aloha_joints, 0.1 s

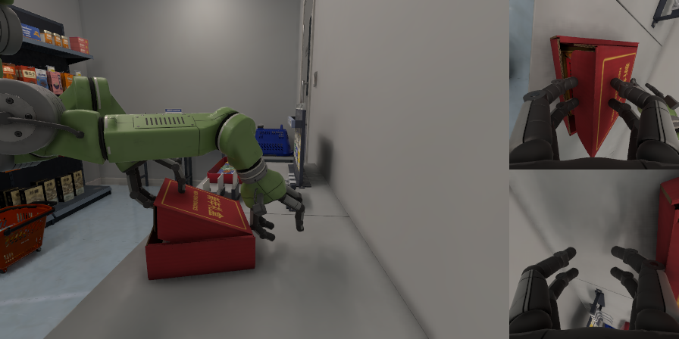R joints -16 38 21 32 24 -70 -133, 750 13 821, 47 21 -85, -87 28 -41, 51, tips 18 -34 147, 18 33 147, -18 34 147, -18 -34 147. L joints -27 -29 55 94 20 -112 -117, 492 70 887, 54 5 -84, 84 7 54, 47, tips 18 31 146, 18 -31 146, -18 -32 146, -18 31 147. Torso joints 672. Base. Camera 609 -551 1083, 13 97 -23, 99 -13 1
[-0.468, -0.499, 0.957, 1.644, 0.347, -1.950, -2.040, 0.37, 0.018, 0.031, 0.146, 0.018, -0.031, 0.146, -0.018, -0.032, 0.146, -0.018, 0.031, 0.147, -0.278, 0.661, 0.359, 0.566, 0.426, -1.226, -2.319, 0.40, 0.018, -0.034, 0.147, 0.018, 0.033, 0.147, -0.018, 0.034, 0.147, -0.018, -0.034, 0.147, 0.672, 0.000, 0.000, 0.000]

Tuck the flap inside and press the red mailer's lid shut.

[-0.480, -0.511, 0.924, 1.665, 0.296, -1.884, -2.055, 0.31, 0.018, 0.027, 0.145, 0.018, -0.025, 0.145, -0.018, -0.025, 0.145, -0.018, 0.025, 0.145, -0.278, 0.658, 0.360, 0.568, 0.425, -1.224, -2.319, 0.42, 0.018, -0.034, 0.147, 0.018, 0.035, 0.146, -0.018, 0.034, 0.146, -0.018, -0.034, 0.147, 0.672, 0.000, 0.000, 0.000]
